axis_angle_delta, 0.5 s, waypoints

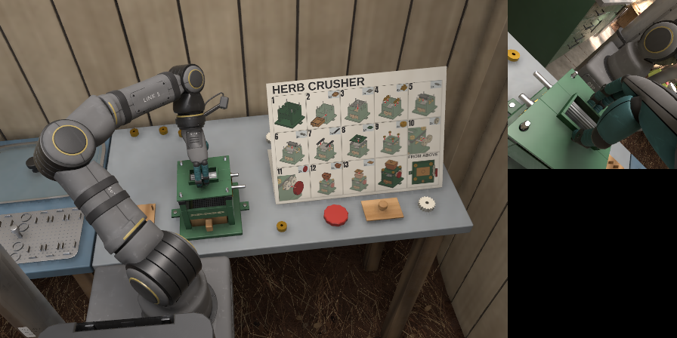R 350 -54 140, 1 1 -100, -100 -3 -1, 35, tips 13 15 104, 18 62 105, 3 62 106. Base. Camera -371 -164 956, 66 0 -75, -6 -100 -5

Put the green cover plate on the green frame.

position: 0.0 0.0 0.0; rotation: -0.70 0.25 -0.67 0.6; gripper: 3.9; thumb: 0.0 -0.3 0.0; index: 0.0 0.3 0.0; middle: 0.0 0.3 0.0
base: 0.0 0.0 0.0
